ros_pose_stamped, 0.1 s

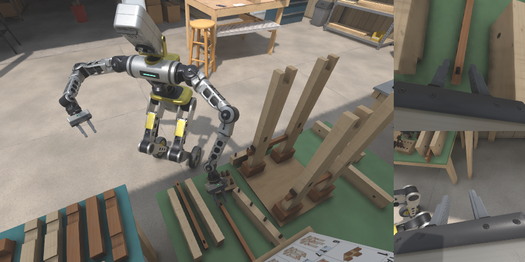R 419 -248 314, 32 66 -68, 91 -41 2, 39. L 449 525 62, 48 47 -74, 71 -71 0, 39. Base. Camera 934 563 1077, -67 -24 -71, -33 94 -1
right_pose: {position: {x: 0.4189, y: -0.2480, z: 0.3140}, orientation: {x: -0.768, y: -0.500, z: -0.341, w: 0.208}}
right_gripper: {position: 0.0388}
left_pose: {position: {x: 0.4488, y: 0.5253, z: 0.0623}, orientation: {x: -0.862, y: -0.357, z: -0.332, w: 0.136}}
left_gripper: {position: 0.0389}
base: {forward: 0.0000, left: 0.0000, turn_left: 0.000}

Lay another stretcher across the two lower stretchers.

left_pose: {position: {x: 0.4604, y: 0.5376, z: 0.0432}, orientation: {x: -0.862, y: -0.357, z: -0.332, w: 0.135}}
